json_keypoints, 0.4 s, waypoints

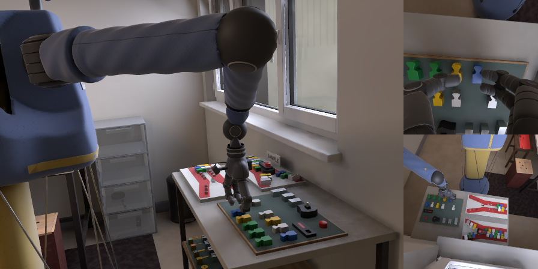R 570 -343 49, 1 1 -100, 15 99 1, 39, tips 0 -32 159, 15 30 161, -15 30 160. Camera 59 -1309 537, 37 90 -21, 92 -39 -7
{"arm": {"points": [568.9, -344.2, 168.9, 565.3, -371.9, 48.5, 574.0, -313.6, 49.2], "thumb": [0.0, -31.6, 159.0], "index": [15.2, 29.7, 160.6], "middle": [-15.2, 30.1, 160.1]}}

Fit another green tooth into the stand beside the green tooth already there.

{"arm": {"points": [556.7, -428.0, 162.6, 552.0, -456.5, 42.4, 560.7, -398.2, 42.7], "thumb": [0.0, -31.5, 159.0], "index": [15.2, 29.8, 160.5], "middle": [-15.2, 30.4, 160.1]}}
